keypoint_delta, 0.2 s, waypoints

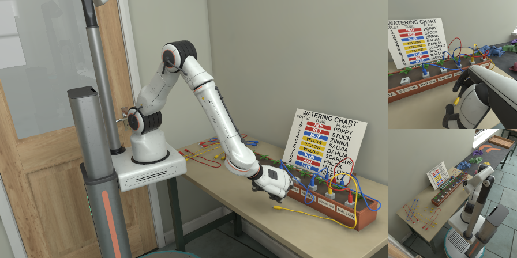R 237 682 1136, -2 83 55, 99 9 -10, 24, tips 24 34 156, 24 97 157, 9 62 105, -14 57 93, -30 55 85. Base. Camera 1558, -3 33 94, 100 10 0

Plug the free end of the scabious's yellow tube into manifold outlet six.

R522494495481504485469500505t500503500i500496499m500500500r500500500l501500500 B500500500
